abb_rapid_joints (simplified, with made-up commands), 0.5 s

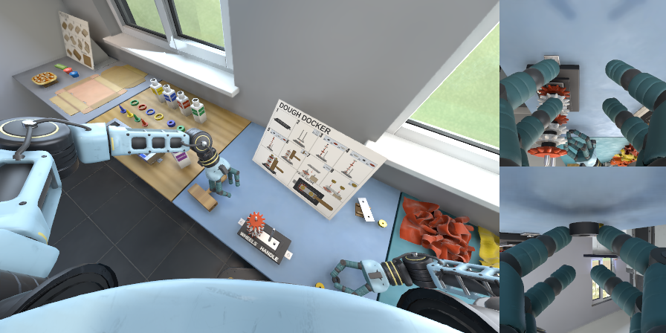R joints 36 81 -110 95 -18 50 -67, 160 -275 38, -14 85 -51, -99 -16 0, 18, tips 18 -16 131, 19 19 132, -19 15 130, -19 -14 130. L joints 83 39 -114 93 -70 54 11, 423 99 121, -21 -36 -91, 86 -50 0, 35, tips 18 25 132, 19 -26 131, -19 -26 131, -19 26 131. Torso joints 815. Base. Camera 125 3 704, 56 4 -83, 6 -100 0
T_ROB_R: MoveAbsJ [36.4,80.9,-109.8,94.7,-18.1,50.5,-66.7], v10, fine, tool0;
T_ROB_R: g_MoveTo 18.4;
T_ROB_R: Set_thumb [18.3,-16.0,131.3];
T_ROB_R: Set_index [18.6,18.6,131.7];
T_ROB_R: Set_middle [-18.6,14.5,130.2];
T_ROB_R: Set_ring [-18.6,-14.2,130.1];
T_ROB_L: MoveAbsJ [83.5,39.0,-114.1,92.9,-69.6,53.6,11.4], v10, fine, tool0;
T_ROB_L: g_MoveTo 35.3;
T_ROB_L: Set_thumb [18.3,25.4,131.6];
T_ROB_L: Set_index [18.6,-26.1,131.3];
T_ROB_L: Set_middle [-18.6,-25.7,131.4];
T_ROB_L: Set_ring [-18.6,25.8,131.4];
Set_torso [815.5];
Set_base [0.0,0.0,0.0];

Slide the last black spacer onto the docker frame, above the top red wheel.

T_ROB_R: MoveAbsJ [51.3,78.8,-103.0,110.1,-43.8,55.6,-33.8], v300, fine, tool0;
T_ROB_R: g_MoveTo 3.4;
T_ROB_R: Set_thumb [18.3,-13.7,130.7];
T_ROB_R: Set_index [18.6,14.1,130.6];
T_ROB_L: MoveAbsJ [83.5,39.0,-114.1,92.7,-69.6,53.6,11.3], v10, fine, tool0;
T_ROB_L: g_MoveTo 35.1;
T_ROB_L: Set_thumb [18.3,25.3,131.7];
T_ROB_L: Set_index [18.6,-26.7,131.4];
T_ROB_L: Set_middle [-18.6,-25.8,131.5];
T_ROB_L: Set_ring [-18.6,25.8,131.5];
Set_base [0.0,0.1,0.0];
